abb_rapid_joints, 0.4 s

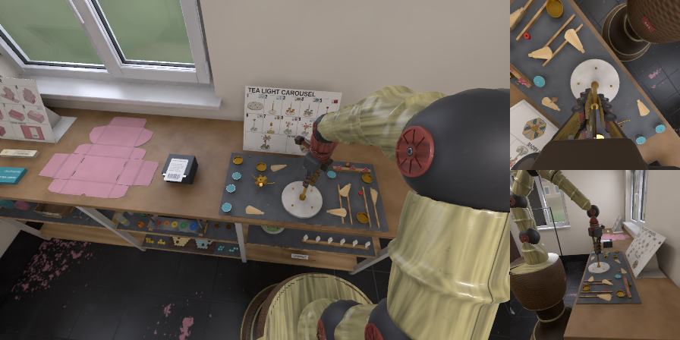R joints 0 -1 32 106 0 42 134, 492 4 155, 1 0 -100, -72 69 0, 11. Torso joints 185. Base. Camera 48 193 865, 57 1 -82, 2 -100 0
MoveAbsJ [-0.2,-1.4,32.5,106.3,0.5,42.1,133.6], vmax, fine, tool0;
g_MoveTo 11.0;
Set_torso [184.6];
Set_base [0.0,0.0,0.0];

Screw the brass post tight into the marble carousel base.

MoveAbsJ [-0.3,-1.2,32.5,106.1,0.2,42.4,118.5], vmax, fine, tool0;
g_MoveTo 26.0;
Set_base [0.1,0.0,0.0];
